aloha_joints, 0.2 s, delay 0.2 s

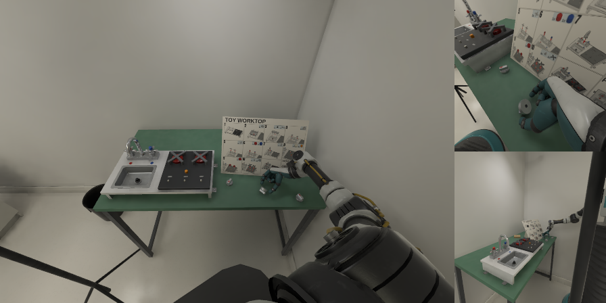R joints 7 47 62 93 -63 -16, 397 -460 833, -9 65 -76, 98 -6 -17, 34, tips 15 13 124, 15 80 125, 6 43 74, -10 41 65, -21 40 59. Torso joints 445. Base. Head -30 44. Camera 62 -47 1551, 62 -36 -70, -50 -87 0
[0.126, 0.824, 1.076, 1.628, -1.094, -0.288, 0.35, 0.015, 0.013, 0.124, 0.015, 0.080, 0.125, 0.006, 0.043, 0.074, -0.010, 0.041, 0.065, -0.021, 0.040, 0.059, 0.445, 0.000, 0.000, 0.000, -0.525, 0.767]

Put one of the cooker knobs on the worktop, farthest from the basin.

[0.131, 0.873, 1.092, 1.662, -1.119, -0.265, 0.35, 0.015, 0.014, 0.124, 0.015, 0.081, 0.125, 0.006, 0.043, 0.074, -0.010, 0.040, 0.066, -0.021, 0.039, 0.060, 0.445, 0.000, 0.000, 0.000, -0.523, 0.767]
